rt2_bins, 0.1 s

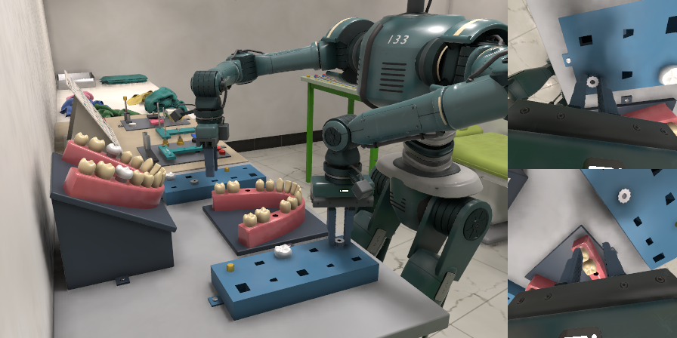R 502 -128 103, 0 0 -100, -46 -89 0, 34. L 355 222 52, 0 0 -100, 92 -38 0, 18. Base. Camera 799 886 469, -35 -88 -33, -92 38 -2

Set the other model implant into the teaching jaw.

0 131 115 128 128 128 109 176 128 128 128 128 128 128 224 128 128 128
